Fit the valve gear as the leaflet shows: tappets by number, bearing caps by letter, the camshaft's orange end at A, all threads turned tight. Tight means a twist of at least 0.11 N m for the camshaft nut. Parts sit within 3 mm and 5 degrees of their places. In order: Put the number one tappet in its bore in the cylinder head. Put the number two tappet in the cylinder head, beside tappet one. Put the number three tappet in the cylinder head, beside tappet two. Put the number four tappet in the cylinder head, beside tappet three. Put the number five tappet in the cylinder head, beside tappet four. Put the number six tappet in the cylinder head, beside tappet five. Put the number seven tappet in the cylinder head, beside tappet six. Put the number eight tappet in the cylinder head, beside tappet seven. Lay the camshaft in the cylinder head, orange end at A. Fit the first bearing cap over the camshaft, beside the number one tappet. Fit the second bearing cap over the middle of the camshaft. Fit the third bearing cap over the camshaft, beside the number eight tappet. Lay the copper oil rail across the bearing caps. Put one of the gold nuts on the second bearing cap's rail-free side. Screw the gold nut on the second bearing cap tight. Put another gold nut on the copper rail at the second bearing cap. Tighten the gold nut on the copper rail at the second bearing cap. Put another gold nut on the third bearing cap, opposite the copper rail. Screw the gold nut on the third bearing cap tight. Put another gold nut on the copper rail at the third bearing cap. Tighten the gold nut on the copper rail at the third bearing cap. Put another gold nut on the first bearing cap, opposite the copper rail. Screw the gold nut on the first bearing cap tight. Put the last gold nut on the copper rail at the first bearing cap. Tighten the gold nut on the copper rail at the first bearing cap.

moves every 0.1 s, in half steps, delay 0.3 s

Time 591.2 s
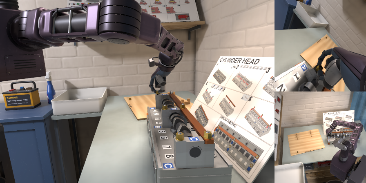C513 R520541428500600500465500594002t510528591i519548592m505537558r492534553l483533548e493483355

Rt501499500i499501500
Rt501497499i499504499
Ri499505499
Rt497498500i502503500
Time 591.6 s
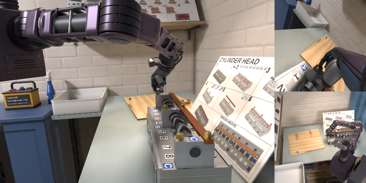C513 R520541428500600500465500594003t515527591i516549592m505537558r492534553l483533548e493483355

Rt493499500i506500500
Rt490501500i509497500
Rt491502500i508497500
Rt496504500i503496500
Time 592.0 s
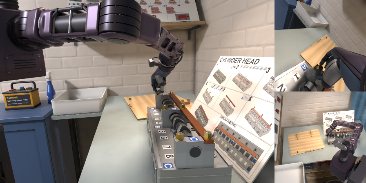C513 R520542428500600500465500594008t515525590i515553591m505537558r492534553l483533548e493483355

Rt501506499i498494499
Rt505508498i495491497
Rt507506499
Rt506505499i497495498
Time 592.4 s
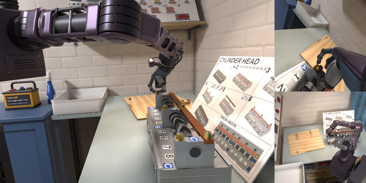C513 R520542428500600500465500594005t505526590i524550592m505537558r492534553l483533548e493483355

hold
Rt505505497i496495497
Rt506505497i496495497
Rt507505497
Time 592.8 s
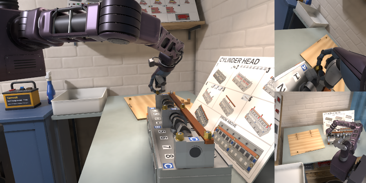C513 R520541428500600500465500594000t508529591i522546592m505537558r492534553l483533548e493483355

Ri497495497
Rt506506497
hold
R497500500t502500499i499500499
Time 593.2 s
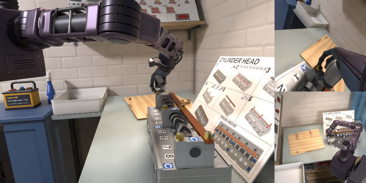C513 R520541428500600500465500594003t511527591i519548592m505537558r492534553l483533548e493483355

Rt501498499i499503499
Rt501497500i499505500
Rt499498500i500504500
Rt495499500i504502500
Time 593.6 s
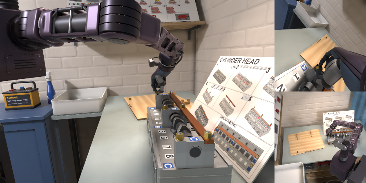C513 R520542428500600500465500594003t515527590i516549592m505537558r492534553l483533548e493483355

Rt491501500i508498500
Rt490502500i509496500
Rt494503500i505496500
Rt499505500i500494499
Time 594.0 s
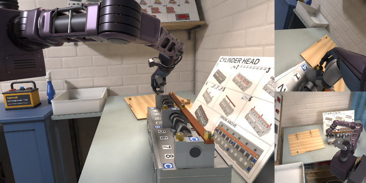C513 R520542428500600500465500594008t514525590i516553592m505537558r492534553l483533548e493483355

R498500501t504507499i496492498
Rt505508498i495492497
Rt506505498
hold
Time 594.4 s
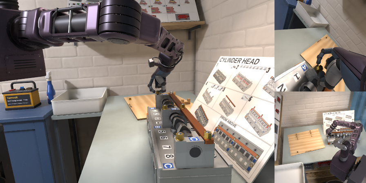C513 R520542428500600500465500594003t505527590i524549592m505537558r492534553l483533548e493483355

Rt506505498i497496497
Rt505505497i497496497
Rt505505497i496496497
Rt505505497
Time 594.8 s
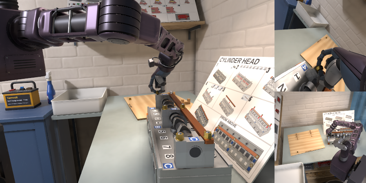C513 R520542427500600500465500594000t509529591i522546592m505537558r492534553l483533548e493483355

Rt505506497i497495497
hold
Rt503506497
Rt500498500i499502500
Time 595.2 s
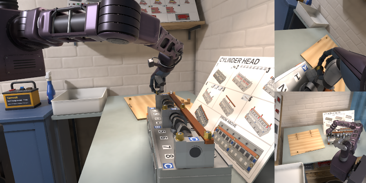C513 R519542427500600500464500593002t513528590i518548592m505537558r492534553l483533548e493483355

Rt500497500i499505500
Rt498496500
Rt495498500i502503500
Rt492500500i507500500
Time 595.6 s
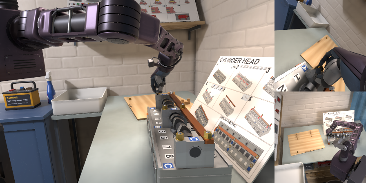C513 R519542428500600500464500593002t517528590i516548592m505537558r492534553l483533548e493483355

Rt490501500i509497500
Rt492502500i507496500
Rt497504499i502495499
Rt502507499i497493498
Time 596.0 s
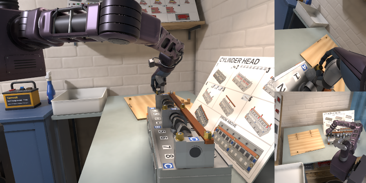C513 R520542428500600500465500594008t512525590i518553592m505537558r492534553l483533548e493483355

Rt505508498i495492497
Rt506506499
hold
Rt506504498i497495497
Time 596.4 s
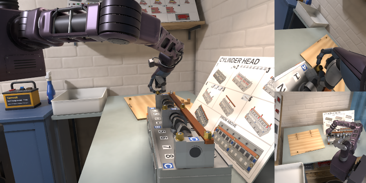C513 R520542428500600500465500594001t506529590i523547592m505537558r492534553l483533548e493483355

hold
Rt506504498i496495497
Rt506505497
Rt507505497i496495497
hold
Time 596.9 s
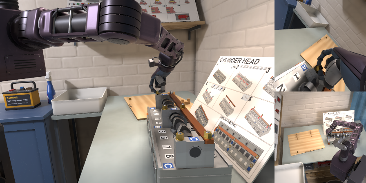C513 R520542428500600500465500594001t509529590i521547592m505537558r492534553l483533548e493483355

Rt505506497
Rt502499500i499501500
Rt502498499i499504499
Rt501497499i499505499
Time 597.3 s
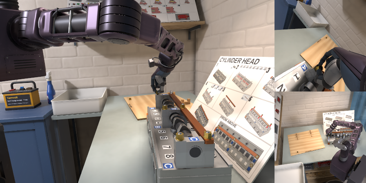C513 R520542428500600500465500594003t514527590i516548592m505537558r492534553l483533548e493483355

Rt499498500i501503500
Rt494499500i505501500
Rt490501500i508498500
Rt490502500i508497500
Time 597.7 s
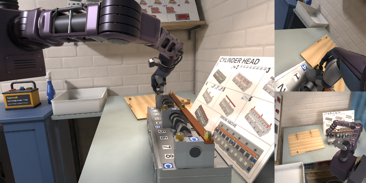C513 R520542428500600500465500594007t516525589i515552592m505537558r492534553l483533548e493483355

Rt495503500i504496500
Rt501506500i500494499
Rt505508499i496492498
Rt505508498i495492497
